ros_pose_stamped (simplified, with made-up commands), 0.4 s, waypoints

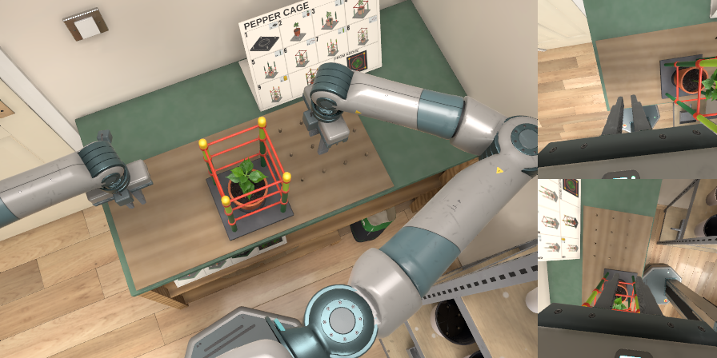R 423 -475 344, -1 1 -100, -98 18 1, 38. L 545 -43 287, 0 0 -100, -17 -99 0, 18. Base. Camera 114 -140 1428, 26 -16 -95, -54 -84 0
right_pose: {position: {x: 0.4233, y: -0.4754, z: 0.3442}, orientation: {x: -0.641, y: 0.767, z: 0.004, w: 0.000}}
right_gripper: {position: 0.0381}
left_pose: {position: {x: 0.5451, y: -0.0429, z: 0.2874}, orientation: {x: 0.996, y: -0.086, z: 0.000, w: 0.001}}
left_gripper: {position: 0.0176}
base: {forward: 0.0000, left: 0.0000, turn_left: 0.000}

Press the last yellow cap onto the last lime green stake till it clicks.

right_pose: {position: {x: 0.4481, y: -0.5632, z: 0.2965}, orientation: {x: -0.645, y: 0.764, z: 0.000, w: 0.001}}
left_pose: {position: {x: 0.5455, y: -0.0424, z: 0.2876}, orientation: {x: 0.996, y: -0.086, z: 0.001, w: 0.002}}
base: {forward: 0.0000, left: 0.0001, turn_left: 0.000}
